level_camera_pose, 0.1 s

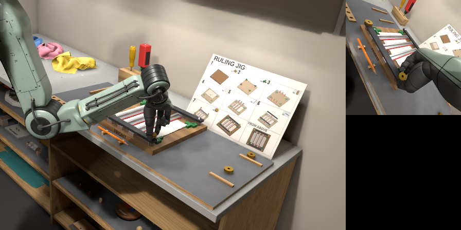R -3 565 1059, 0 100 -1, 21 1 98, 30, tips 20 32 148, 31 81 150, 9 81 150, -13 48 80. Base. Camera 1406, 5 42 91, 99 -12 0
R499641515500600499521501598030t500500500i500500500m500500500r500500500 B500500500

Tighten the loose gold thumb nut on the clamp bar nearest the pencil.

Rt500501500i500499500
